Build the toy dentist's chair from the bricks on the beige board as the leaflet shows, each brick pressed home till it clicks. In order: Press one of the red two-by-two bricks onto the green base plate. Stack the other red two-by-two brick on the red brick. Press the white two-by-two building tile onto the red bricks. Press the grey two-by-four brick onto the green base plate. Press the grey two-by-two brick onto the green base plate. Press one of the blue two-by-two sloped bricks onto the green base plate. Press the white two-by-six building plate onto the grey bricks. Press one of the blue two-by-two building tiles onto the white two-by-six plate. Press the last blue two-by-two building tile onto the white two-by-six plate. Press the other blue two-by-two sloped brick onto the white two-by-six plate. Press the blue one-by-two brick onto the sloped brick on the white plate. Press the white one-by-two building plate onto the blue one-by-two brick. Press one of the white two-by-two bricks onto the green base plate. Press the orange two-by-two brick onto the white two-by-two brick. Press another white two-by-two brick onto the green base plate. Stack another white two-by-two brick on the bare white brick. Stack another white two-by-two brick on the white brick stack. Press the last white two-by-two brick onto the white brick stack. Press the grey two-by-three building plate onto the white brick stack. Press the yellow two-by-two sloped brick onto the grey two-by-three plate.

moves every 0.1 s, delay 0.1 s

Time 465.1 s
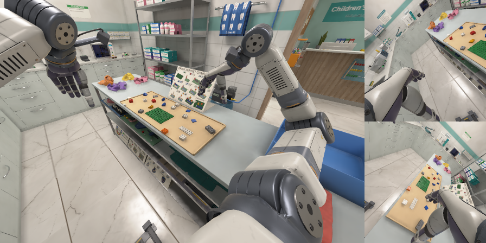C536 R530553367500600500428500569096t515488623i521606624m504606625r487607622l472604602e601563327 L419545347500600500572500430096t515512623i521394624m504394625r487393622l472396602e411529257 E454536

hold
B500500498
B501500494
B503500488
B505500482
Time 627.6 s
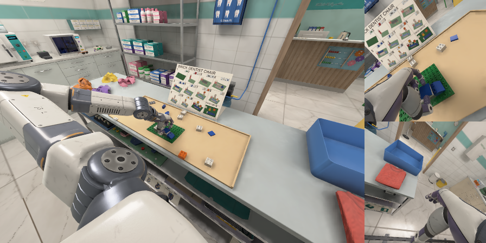C540 R634553180500600500579500562096t515488623i521606624m504606625r487607622l472604602e584562116 L478619375504600496441498419015t517473607i521432608m506455563r490457556l478458550e398535318 E552539

L501501501500498500500
L502501501500502500500
L502502500
L501502499500500500500t502484492i501515492
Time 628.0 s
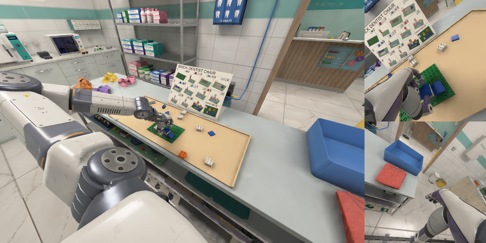C540 R634553180500600500579500562096t515488623i521606624m504606625r487607622l472604602e584562116 L479619376504600496442499418015t517474607i519432608m506455563r490457556l478458550e398536319 E552539

hold
L499503500t503482492i502517491
L499505500t502479491i503519490
L499507500t502479490
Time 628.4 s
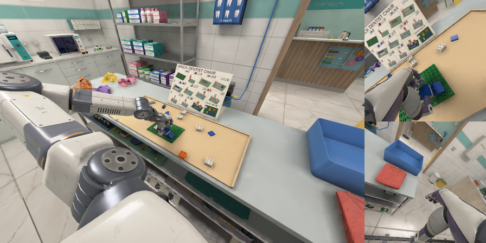C540 R634553180500600500579500562096t515488623i521606624m504606625r487607622l472604602e584562116 L478619376504600496443499418016t517474606i518432608m506455563r490457556l478458550e398536319 E552539

L499510499
L498512499i503520490
L498512500
L498511500
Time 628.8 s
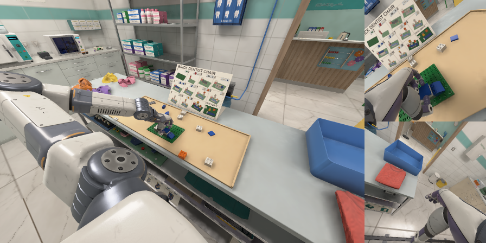C540 R634553180500600500579500562096t515488623i521606624m504606625r487607622l472604602e584562116 L478620376504600496443499418014t517473605i517433606m506455563r490457556l478458550e398536319 E552539

Lt502479492i503518493
hold
hold
L499503500
L500500500t502480492i503517493
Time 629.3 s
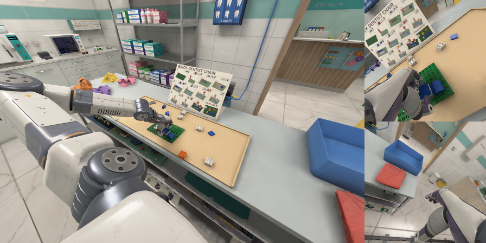C540 R634553180500600500579500562096t515488623i521606624m504606625r487607622l472604602e584562116 L478620375504600496443499418015t517474606i517433606m506455563r490457556l478458550e398536319 E552539

L501500500
L502500500500499500500t502481492i503516494
L502501501500497499500
L501501502500497499500t502482492i503514495
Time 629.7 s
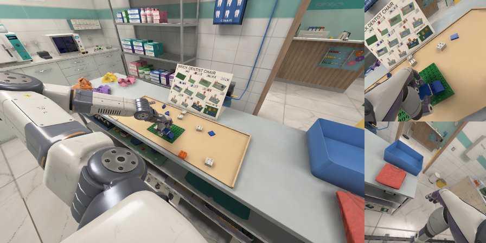C540 R634553180500600500579500562096t515488623i521606624m504606625r487607622l472604602e584562116 L478620375504600495444498417015t517474607i518434606m506455563r490457556l478458550e399536319 E552539

L501501502500502500500t502483492i502513495
L500501502500506500500
L499501502500504500500t501484493i501512496
L498501501500499500500
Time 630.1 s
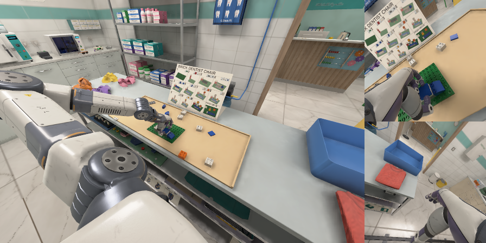C540 R634553180500600500579500562096t515488623i521606624m504606625r487607622l472604602e584562116 L478620375504600495441498419015t518474607i518434607m506455563r490457556l478458550e399535319 E552539

L499501500501495500500
L499501499t500485493
L500502499500501500500i502511496
L500502499500506500500
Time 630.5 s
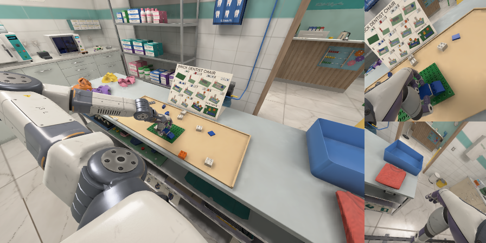C540 R634553179500600500579500562096t515488623i521606624m504606625r487607622l472604602e584562115 L478620375504600495444499417015t517474607i518433607m506455563r490457556l478458550e398536319 E552539

L501502499500504500500t501486494i501511496
L501502500500499500500
hold
L500502500
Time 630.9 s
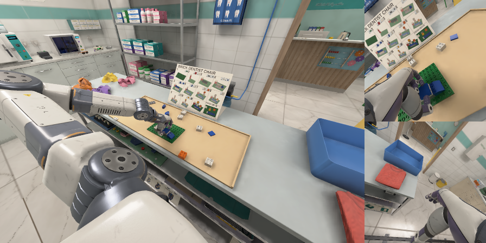C540 R634553180500600500579500562096t515488623i521606624m504606625r487607622l472604602e584562116 L478620375504600495443499418015t517473606i517433607m506455563r490457556l478458550e399536319 E552539

L500503501
L500505501
hold
hold
Lt501485493i502513495
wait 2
L500503500
L500502500t501484493
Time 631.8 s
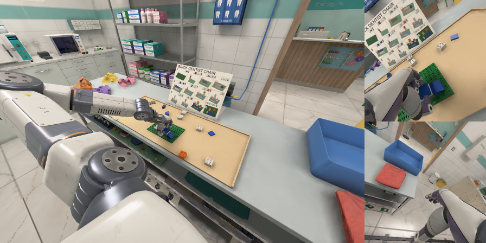C540 R634553180500600500579500562096t515488623i521606624m504606625r487607622l472604602e584562116 L478620375504600496443499418015t517473606i517433607m506455563r490457556l478458550e399536319 E552539

L500499500
L500497500499500500500
L500495500
L500495500
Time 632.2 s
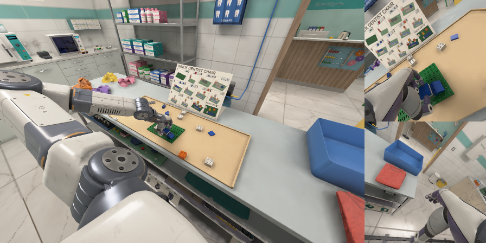C540 R634553179500600500579500562096t515488623i521606624m504606625r487607622l472604602e584562115 L478619375504600494443498418015t517473607i517433607m506455563r490457556l478458550e399535318 E552539

hold
hold
L500499501
Lt502485493i502512496
hold
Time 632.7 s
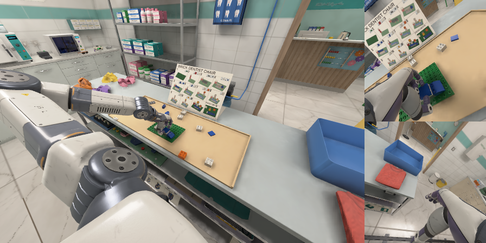C540 R634553179500600500579500562096t515488623i521606624m504606625r487607622l472604602e584562115 L478619375504600494443498418015t516473606i517433607m506455563r490457556l478458550e399535318 E552539

hold
hold
L501502500501500500500
L501504500
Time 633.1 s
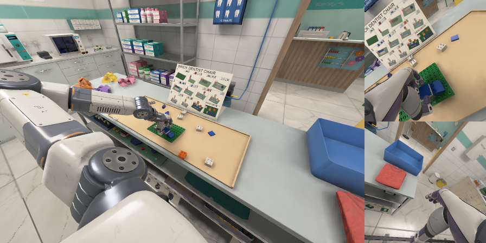C540 R634553179500600500579500562096t515488623i521606624m504606625r487607622l472604602e584562115 L478619375504600495443498418015t517473607i517433607m506455563r490457556l478458550e399535318 E552539

L500505499
L499504500
hold
L500502500
hold
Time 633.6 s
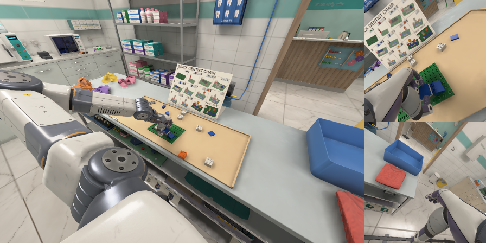C540 R634553180500600500579500562096t515488623i521606624m504606625r487607622l472604602e584562116 L478620375504600496443499418015t517473606i517433607m506455563r490457556l478458550e399535319 E552539

hold
Lt501489495i501509497
L500501500t500496498i500503499
L500500500t500501500i500499500
L499499500501500500500t500504500i500497500
L499492500503501502500t500506501i500496500
L498486500504502504500t499504500
L499487500m500501502r500501501l500501501
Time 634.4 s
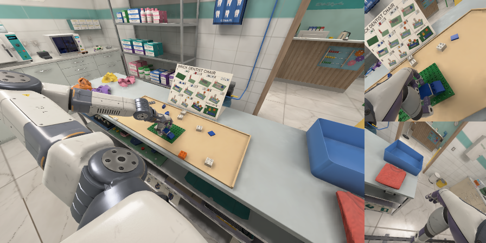C540 R634553179500600500579500562096t515488623i521606624m504606625r487607622l472604602e584562115 L478617375502600499442500418022t516479607i517428607m506455563r490457556l478458550e398534317 E552539

L500494500502500502500t500501500m500501505r500500503l501503503
Lm500502507r500501504l500501504
L500501500500500500500t501494500i500506500m500501509r500502509l501501508
L500501500t501491500i500505500
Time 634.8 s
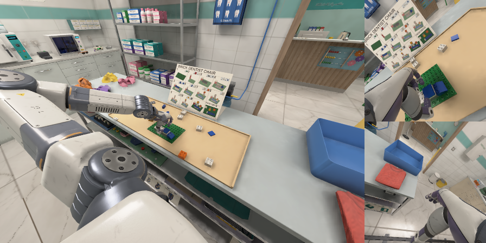C540 R634553179500600500579500562096t515488623i521606624m504606625r487607622l472604602e584562115 L478616375500600500442500418020t516478607i517429607m506457571r490459561l478460555e398534317 E552539

Lt501494498i501505498m500499502r500501503l501501503
Lt500499500i500504500m500499501r500500501l500500501
Lt500495500i500504501
Lt500497501i500503501
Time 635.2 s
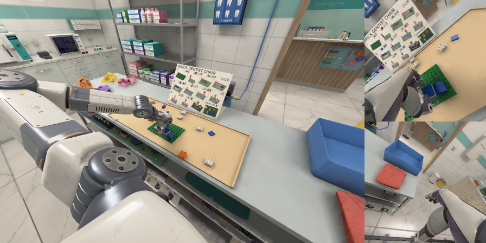C540 R634553179500600500579500562096t515488623i521606624m504606625r487607622l472604602e584562115 L478616375500600500442500419012t517472606i518435607m507456574r490460565l479461559e398534317 E552539

Li501504500
Lt500499500i500503500
Li500501500
Lt501493496i501508496m500500498r500500498l500500499
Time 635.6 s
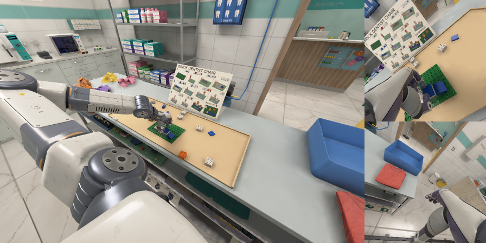C540 R634553179500600500579500562096t515488623i521606624m504606625r487607622l472604602e584562115 L478616375500600500442500419006t517468606i518438608m507456574r490460566l479461559e398534317 E552539

Lt501499500i500501500m499500500r499500500l500501500
L500504500t501497499i501504499m500500499r500500499l500500499
L500508499t500502502i499497502m500500501r500500501l500500501
L499512499m500500501
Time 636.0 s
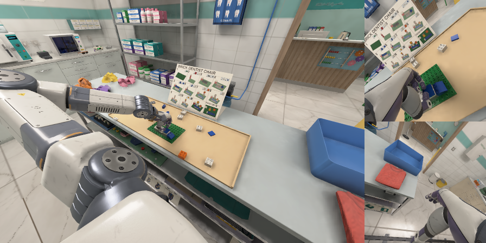C540 R634553179500600500579500562096t515488623i521606624m504606625r487607622l472604602e584562115 L478617375500600500442500419001t518465605i519442607m506456573r490460565l478461559e398534318 E552539

L499512499i499497501
L499509499
Lt500501501
Li500498502
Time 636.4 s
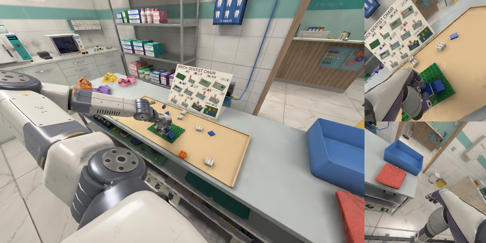C540 R634553180500600500579500562096t515488623i521606624m504606625r487607622l472604602e584562116 L478619376501600501442501419002t518465605i518440606m506456574r490460566l478461560e398535319 E552539

Lt500502502
Li499498503
L500504500t500503502
L500499500
L500493501t500506502i499495503e500500498
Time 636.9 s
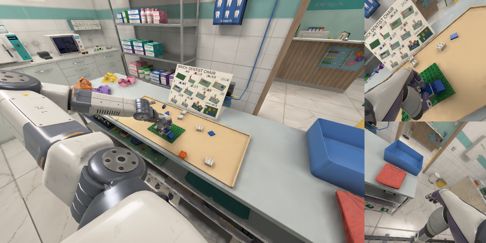C540 R634553180500600500579500562096t515488623i521606624m504606625r487607622l472604602e584562116 L478618375501600500442500418004t518467606i518440607m506456574r490460566l478461560e398535318 E552539

L500486501i499494502
L508482501500503500500t500501500i500497500
L522481500500508500500i500501499
L537484501500511500500t499509500i499490499
